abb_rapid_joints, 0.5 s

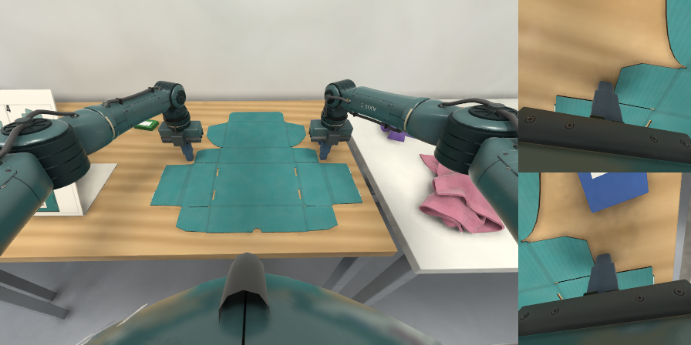R joints 83 23 -98 46 -88 78 -154, 616 -236 12, 0 -1 -100, -5 -100 1, 0. L joints 81 14 -94 36 90 -79 20, 632 195 12, 1 0 -100, -4 -100 0, 0. Torso joints 349. Base. Head -3 47. Camera 107 -4 477, 69 -3 -72, -5 -100 0
T_ROB_R: MoveAbsJ [82.7,22.9,-98.2,46.2,-87.9,77.8,-153.5], vmax, fine, tool0;
T_ROB_R: g_MoveTo 0.0;
T_ROB_L: MoveAbsJ [80.9,14.5,-93.5,36.2,89.5,-79.2,19.9], vmax, fine, tool0;
T_ROB_L: g_MoveTo 0.0;
Set_torso [348.5];
Set_base [0.0,0.0,0.0];
Set_head [-2.8,46.5];

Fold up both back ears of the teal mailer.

T_ROB_R: MoveAbsJ [83.9,33.6,-99.7,68.6,-90.6,76.5,-141.6], vmax, fine, tool0;
T_ROB_L: MoveAbsJ [82.2,27.3,-96.3,62.8,88.5,-77.7,33.8], vmax, fine, tool0;
Set_base [0.3,0.0,0.0];
Set_head [-2.9,46.5];
